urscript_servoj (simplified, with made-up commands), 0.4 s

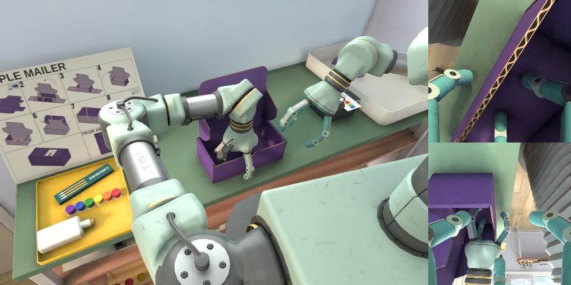R joints 86 53 -83 116 -91 79 58, 419 -124 136, -9 57 -82, -92 27 29, 86, tips 0 -51 146, 45 26 147, -44 25 146. L joints 82 18 -93 103 -128 104 122, 434 23 17, -5 -1 -100, 36 93 -3, 69, tips 0 40 145, 41 -23 147, -36 -19 144. Torso joints 317. Base. Camera -54 230 665, 67 -18 -73, -26 -97 0
right: servoj([1.4993, 0.9205, -1.4407, 2.0211, -1.5936, 1.3782, 1.0099])
right: rq_move(101)
right: set_thumb([0.000, -0.051, 0.146])
right: set_index([0.045, 0.026, 0.147])
right: set_middle([-0.044, 0.025, 0.146])
left: servoj([1.4398, 0.3152, -1.6163, 1.8035, -2.2327, 1.8219, 2.1236])
left: rq_move(131)
left: set_thumb([0.000, 0.040, 0.145])
left: set_index([0.041, -0.023, 0.147])
left: set_middle([-0.036, -0.019, 0.144])
set_torso([0.317])
set_base([0.000, 0.000, 0.0000])

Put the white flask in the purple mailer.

right: servoj([1.4994, 0.9163, -1.4406, 2.0178, -1.5933, 1.3792, 1.0092])
right: set_index([0.044, 0.026, 0.147])
right: set_middle([-0.044, 0.025, 0.147])
left: servoj([1.4170, 0.3196, -1.6206, 1.7870, -2.2206, 1.8137, 2.1119])
left: rq_move(106)
left: set_thumb([0.000, 0.050, 0.147])
left: set_index([0.043, -0.024, 0.147])
left: set_middle([-0.043, -0.025, 0.146])
set_base([0.000, 0.000, 0.0004])
